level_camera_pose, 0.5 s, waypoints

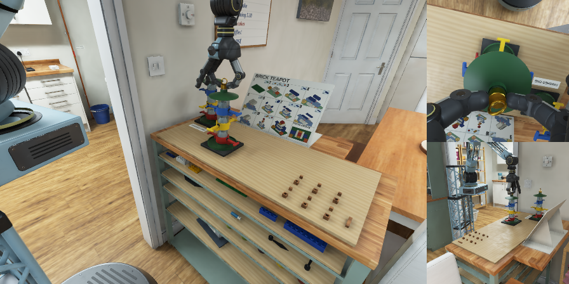R 43 193 806, 0 100 0, -82 0 58, 21, tips 0 -24 157, 30 106 171, 0 20 159, -30 107 170. Camera 471, 0 48 88, 100 -1 0
R511548451500600500418500558021t500500500i500500500m500500500r500500500

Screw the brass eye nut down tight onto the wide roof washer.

R511548452500600500500500600006t500506498i500490504m500491495r500488506
